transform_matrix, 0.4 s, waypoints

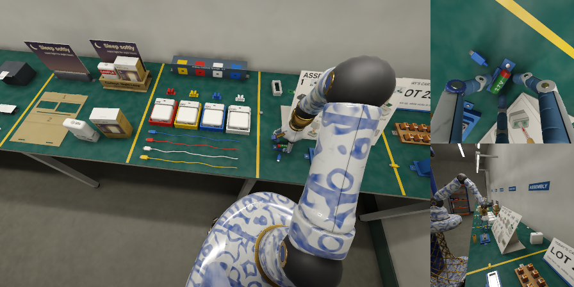R 501 80 30, 0 -1 -100, 94 33 -1, 43, tips 0 -29 147, 26 15 147, -25 15 146. Base. Camera -1 180 787, 42 21 -88, 44 -90 0
matrix: -0.334 0.942 -0.004 0.501 0.942 0.334 -0.005 0.080 -0.003 -0.006 -1.000 0.030; gripper: 0.043; thumb: 0.000 -0.029 0.147; index: 0.026 0.015 0.147; middle: -0.025 0.015 0.146
base: 0.000 0.000 0.000

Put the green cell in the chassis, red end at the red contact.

matrix: -0.334 0.942 -0.003 0.500 0.942 0.334 -0.004 0.080 -0.003 -0.004 -1.000 0.023; gripper: 0.041; thumb: 0.000 -0.026 0.147; index: 0.023 0.013 0.147; middle: -0.023 0.013 0.147
